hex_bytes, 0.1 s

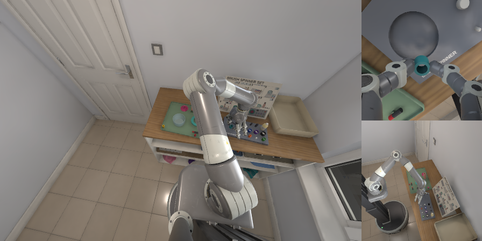R 392 785 486, 2 100 -3, 50 -4 -87, 19, tips 0 -22 176, 30 107 171, 0 20 178, -30 101 174. Base. Camera 1723, 0 83 56, 100 0 0

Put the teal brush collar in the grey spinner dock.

8EA8857F980480985AF95800800800800800800800800800800800800800800800
